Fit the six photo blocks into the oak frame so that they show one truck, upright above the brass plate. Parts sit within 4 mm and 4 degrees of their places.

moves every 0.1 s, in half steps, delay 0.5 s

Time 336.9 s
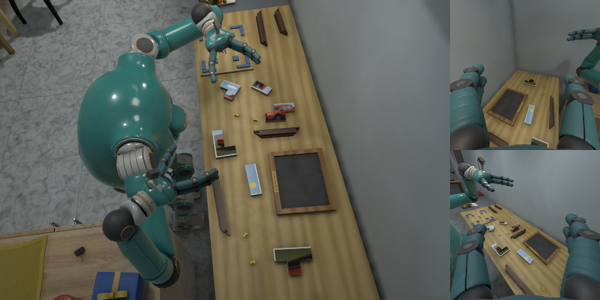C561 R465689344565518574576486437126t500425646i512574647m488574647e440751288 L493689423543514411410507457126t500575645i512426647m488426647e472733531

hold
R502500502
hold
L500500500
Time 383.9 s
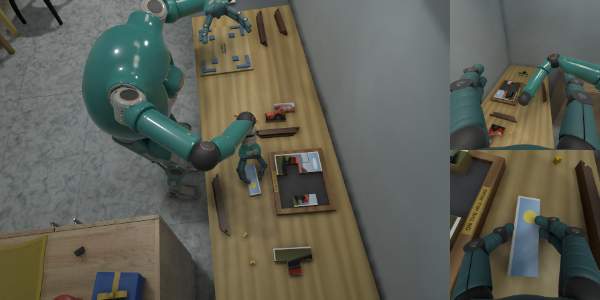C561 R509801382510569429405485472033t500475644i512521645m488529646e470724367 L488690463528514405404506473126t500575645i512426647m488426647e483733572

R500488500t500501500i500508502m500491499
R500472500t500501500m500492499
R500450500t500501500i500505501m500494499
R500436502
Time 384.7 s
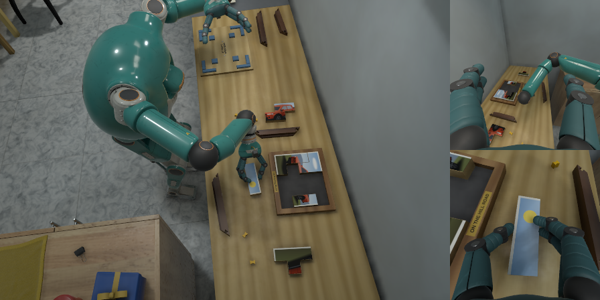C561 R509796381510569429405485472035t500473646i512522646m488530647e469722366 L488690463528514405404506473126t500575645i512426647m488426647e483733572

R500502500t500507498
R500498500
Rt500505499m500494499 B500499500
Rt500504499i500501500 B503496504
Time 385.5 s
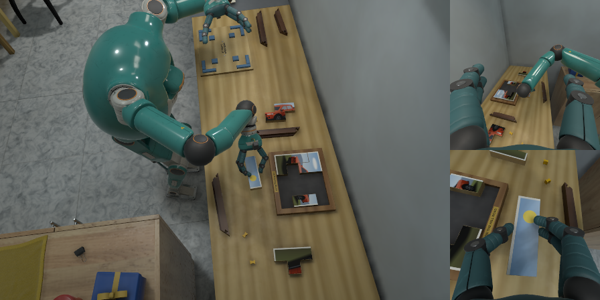C561 R509783381510569429405485472035t500473645i512522646m488529647e468711365 L488690463528514405404506473126t500575645i512426647m488426647e483733572

B520469529
Ri500499500 B520469528
Rm500492498 B518471526
Rm500493498 B516476523
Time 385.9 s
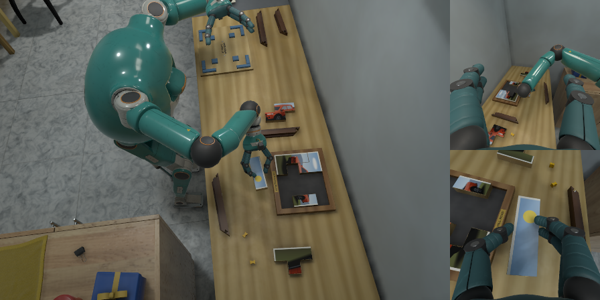C561 R514783381512569429406485470036t500473645i512523646m488529647e473711363 L491690462530514406405506470126t500575645i512426647m488426647e483733570

Rm500494499 B512482518
Rt500504499i500501500 B507489511
Rm500494499
hold
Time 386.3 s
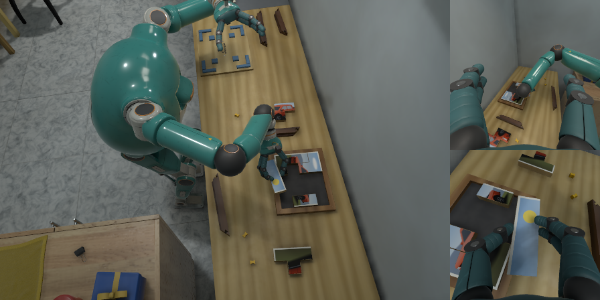C561 R531783377518569430409485461036t500473645i512523646m488529647e490711357 L501690455539514409408506462126t500575645i512426647m488426647e483733563

hold
Rm500493498
Rt500505499i500499500m500492498
hold
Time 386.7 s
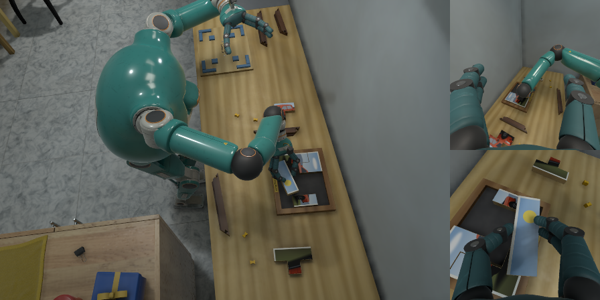C561 R540784376522570431411485457036t500473645i512522646m488529647e501711353 L506690453543515411410506457126t500575645i512426647m488426647e483733559

Rt500506499
hold
Rt500505499m500493499
Rt500504499m500494499
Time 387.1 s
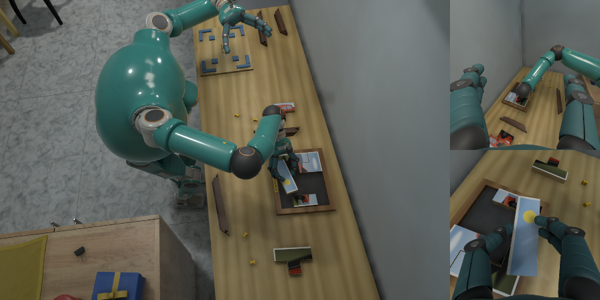C561 R539783376522569431411485457036t500473645i512523646m488529647e501711353 L505690453543514411410506457126t500575645i512426647m488426647e482733559

R502500500t500503499i500501500
R510500498500502500500i500502500m500495499
R521502495500504500500t500502499
R541504493500508500500t500503499i500501500m500494499
R561506489500514500500t500506499i500498500m500492499
R581510484500518500500t500509498i500496499m500490498
R592514482500520500500t500510498i500495499m500490498
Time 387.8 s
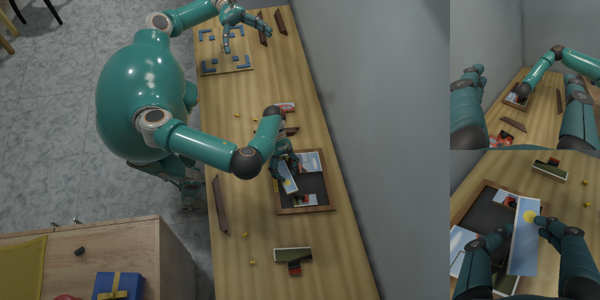C561 R539783376522569431411485457035t500473646i512522646m488529647e501711353 L505690453543514411410506457126t500575645i512426647m488426647e482733559

R593518484500518500500t500508498i500497500
R581520484500516498500t500505498i500501500m500492498
R561520489500512498500t500503499m500493498
R543516491500508498500t500502500i500503501m500494499
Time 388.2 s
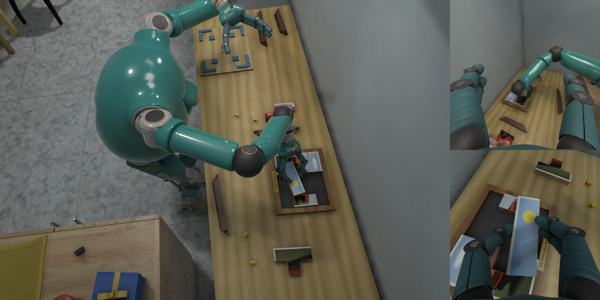C561 R548784374517569430408485463036t500473645i512523646m488529647e503713357 L505690453543514411410506457126t500575645i512426647m488426647e482733559

R523512495i500503501
R508506498t500504499i500501500m500493498
R502504502i500501500m500494499
Rt500504499i500501500m500495499
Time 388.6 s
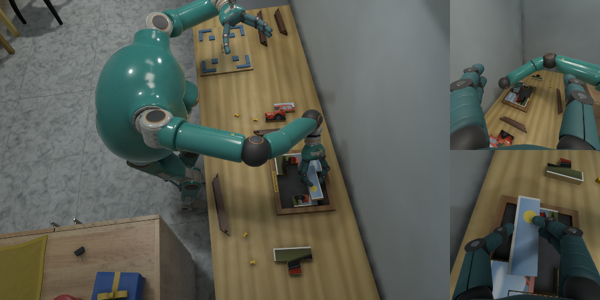C561 R567788371506570428404484477034t500474645i512520645m488529647e509720369 L505690453543515411410506457126t500575645i512426647m488426647e482733559

hold
Rm500494499
Rt500505499i500499500
Rm500493499
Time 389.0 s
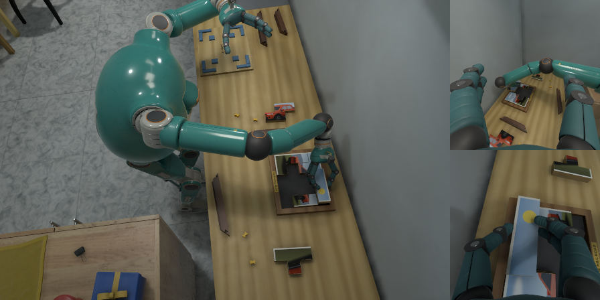C561 R573790370503570428403485481036t500472646i512523646m488529647e510725375 L505690453543514411410506457126t500575645i512426647m488426647e482733559

hold
Rm500494499
Rt500503499i500501500m500495499
R502504498498500500500
R503506497496498501500t500502499i500502500m500496499
R504508499t500503499m500495499
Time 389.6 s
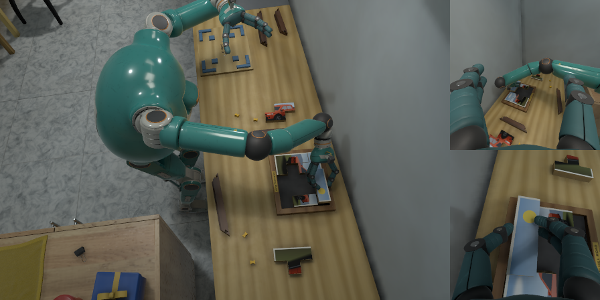C561 R573791370504570428403485480036t500473646i512523646m488529647e510725375 L505690453543514411410506457126t500575645i512426647m488426647e482733559

R502508500t500505499i500499500m500493498
R500512498t500509498i500496499m500491498
R498512500t500510498i500495499m500490498
R497510503
R497508505t500507498i500499500m500491498
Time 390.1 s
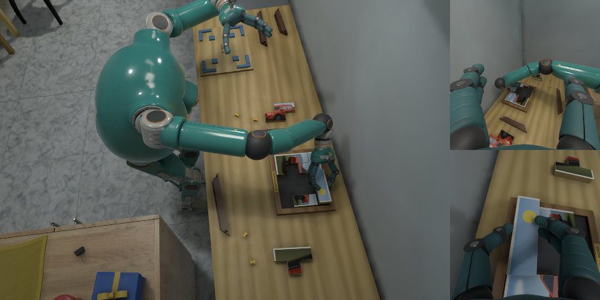C561 R573791370504568427403484480037t500472646i512524646m488529647e510726376 L505690453543514411410506457126t500575645i512426647m488426647e482733559

R497508503t500504499i500502501m500493498
R498508500t500503500i500503501
R500506498t500502500i500503501m500494499
R502504500t500502499m500496499
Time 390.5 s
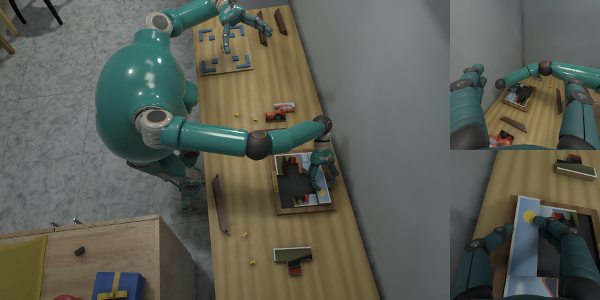C561 R573794369504568427403484480034t500474645i512520645m488529647e511727377 L505690453543514411410506457126t500575645i512426647m488426647e482733559

R502500500500502500500t500501499i500499500m500499500
Rt500500499i500499499m500501500
Rt500499500i500501499m500503500
R500500500t500497500i500503500m500504500
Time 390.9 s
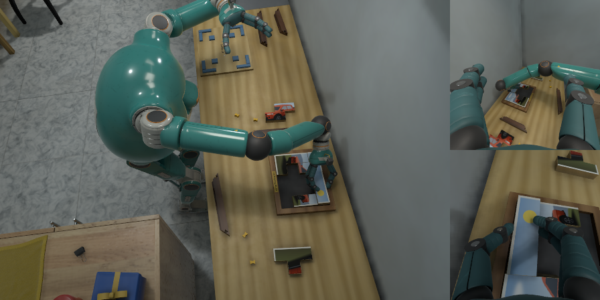C561 R573795370504568427403484480035t500473646i512521646m488529647e511728377 L505690453543514411410506457126t500575645i512426647m488426647e482733559

Rt500494500i500509501m500506500
Rt500494500i500510501m500504500
Rm500501500
Ri500505500
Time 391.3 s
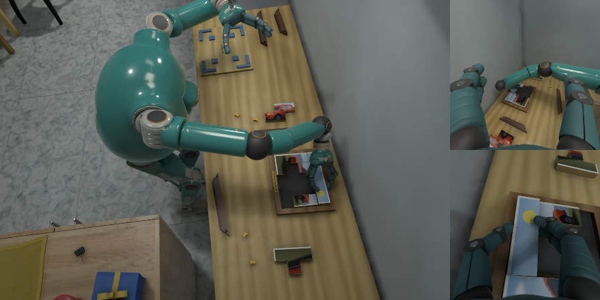C561 R573796370504568427403484481037t500472645i512521646m488530647e511729378 L505690453543514411410506457126t500575645i512426647m488426647e482733559

hold
hold
hold
R500496500
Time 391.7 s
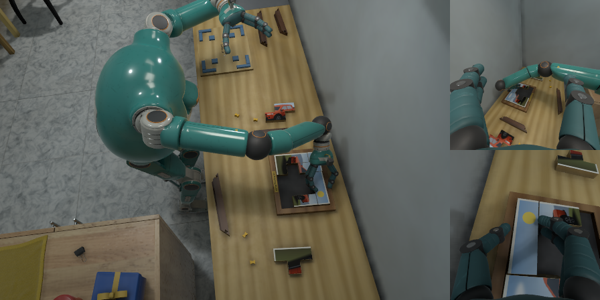C561 R573796370504568427403484481049t500466645i512530646m488535647e511729378 L505690453543514411410506457126t500575645i512426647m488426647e482733559

R500490500
R500484498
R499480496502502500500t500495500i500504500m500503499
R496476491504508499500t500487500i500513500m500512499
R492472481506514499500t500480500i500521500m500520500
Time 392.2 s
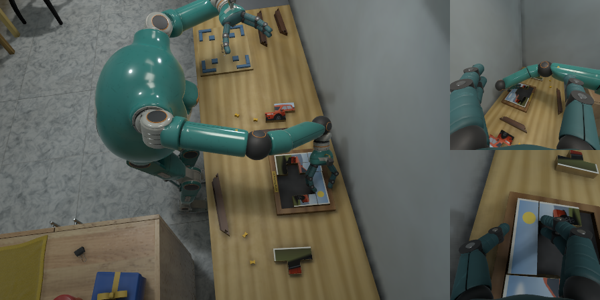C561 R573796370504568427403484481052t500465645i512534646m488535647e511729378 L505690453543514411410506457126t500575645i512426647m488426647e482733559

R487474470510522498500t500480500i500521500m500521500
R483478461514528497500
R479484449517536494500
R475490442519544494500
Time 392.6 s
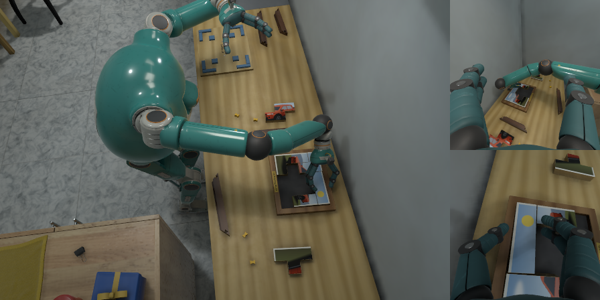C561 R573793369503569427403485481053t500464645i512534646m488535647e510727376 L505690453543514411410506457126t500575645i512426647m488426647e482733559

R474494436519548492500
R473496434518548490500
R471498435518546488500
R469498435518546488500
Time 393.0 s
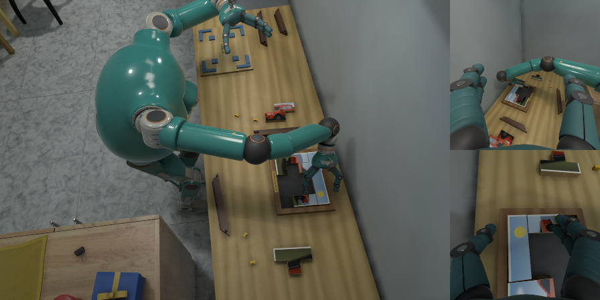C561 R569787362492575434401488498099t500441646i512558647m488558647e509723371 L505690453543514411410506457126t500575645i512426647m488426647e482733559

R469498435517548486500
R471498435517548484500
R471498435515548482500
R469498435513548483500
